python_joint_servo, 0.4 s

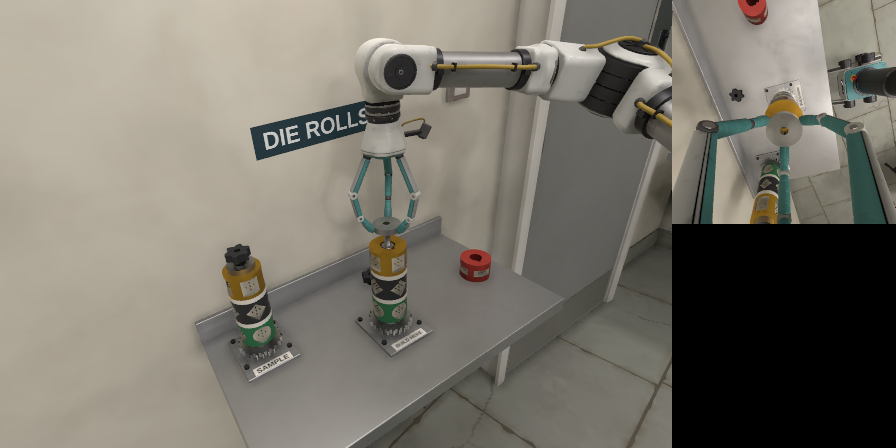R joints 114 32 -91 98 108 -96 -68, 596 -90 1071, 0 1 -100, -71 70 1, 49, tips 0 -31 199, 27 17 199, -26 16 199. Torso joints 307. Base. Camera 67 322 1444, 76 -43 -48, -54 -84 -10
arm.servo_j([1.989, 0.550, -1.592, 1.705, 1.891, -1.681, -1.195])
arm.gripper.move(0.049)
arm.move_thumb(0.000, -0.031, 0.199)
arm.move_index(0.027, 0.017, 0.199)
arm.move_middle(-0.026, 0.016, 0.199)
torso.move(0.307)
base.move(0.000, 0.000, 0.000)

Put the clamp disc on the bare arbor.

arm.servo_j([1.973, 0.556, -1.596, 1.717, 1.879, -1.668, -1.191])
arm.gripper.move(0.034)
arm.move_thumb(0.000, -0.008, 0.192)
arm.move_index(-0.004, -0.003, 0.189)
arm.move_middle(0.005, -0.001, 0.188)
